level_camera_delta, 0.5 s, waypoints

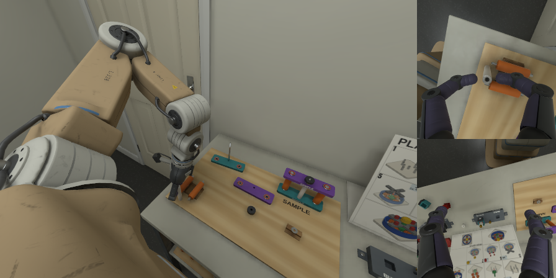R 388 240 -49, 0 100 0, -67 0 75, 126, tips 0 -74 146, 0 74 147. L -104 478 326, -20 98 5, 22 0 97, 27, tips 0 22 130, 0 -21 131. Base. Head 48 39. Camera 549, 0 63 78, 100 0 0

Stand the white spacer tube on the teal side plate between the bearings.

R500500500 L500510500500500500500t500500500i500500500 B500500500
